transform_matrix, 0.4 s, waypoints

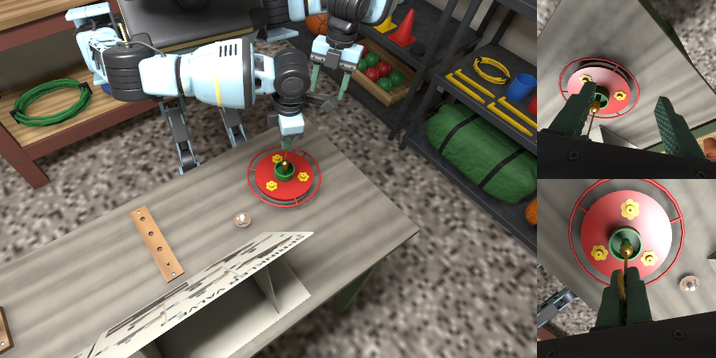R 511 95 168, -1 1 -100, 97 -23 -1, 3. L 426 245 210, 18 -18 -97, 71 70 0, 62. Base. Camera 1002 -168 833, -51 23 -83, 39 92 1
right matrix: 0.232 0.973 -0.007 0.511 0.973 -0.232 0.010 0.095 0.008 -0.009 -1.000 0.168; gripper: 0.003
left matrix: -0.677 0.714 0.175 0.426 0.692 0.700 -0.179 0.245 -0.251 0.000 -0.968 0.210; gripper: 0.062
base: 0.000 0.000 0.000

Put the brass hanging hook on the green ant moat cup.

right matrix: 0.877 0.481 -0.009 0.511 0.481 -0.877 0.004 0.095 -0.006 -0.008 -1.000 0.169; gripper: 0.000
left matrix: -0.678 0.714 0.175 0.426 0.692 0.700 -0.179 0.246 -0.251 0.000 -0.968 0.210
